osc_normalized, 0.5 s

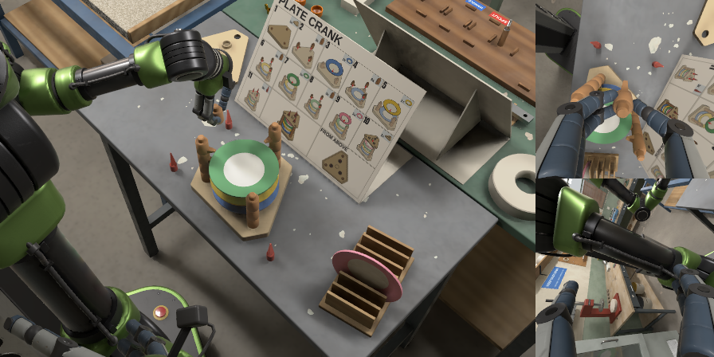R 122 -346 1420, -52 79 -32, 55 2 -84, 126, tips 0 -75 146, 12 74 147, -12 74 147. L 411 200 1035, 1 1 -100, 80 60 1, 17, tips 0 17 145, 12 -18 147, -12 -17 146. Base. Camera 228 -602 2019, 19 51 -84, 94 -35 0

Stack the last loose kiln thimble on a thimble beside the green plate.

[0.002, -0.001, -0.001, 0.000, 0.000, 0.000, -1.00, 0.000, 0.000, 0.000, 0.000, 0.000, 0.000, 0.000, 0.000, 0.000, 0.035, -0.603, 0.168, 0.001, 0.002, -0.578, 0.96, 0.000, 0.000, 0.000, 0.000, 0.000, 0.000, 0.000, 0.000, 0.000, 0.000, 0.000, 0.000]
